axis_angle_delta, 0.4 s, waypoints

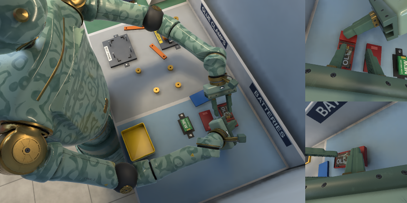R 645 -14 882, 55 62 -56, 47 -78 -41, 0. L 603 27 902, 25 -66 -71, -93 -36 0, 44. Base. Camera 421 -318 1753, -11 40 -91, 99 9 -8

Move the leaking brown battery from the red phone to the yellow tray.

right position: 0.0 0.0 -0.6; rotation: -0.43 0.90 0.08 0.8
left position: 2.3 1.0 0.1; rotation: 0.46 -0.87 0.17 0.1
base: 0.0 0.0 0.0
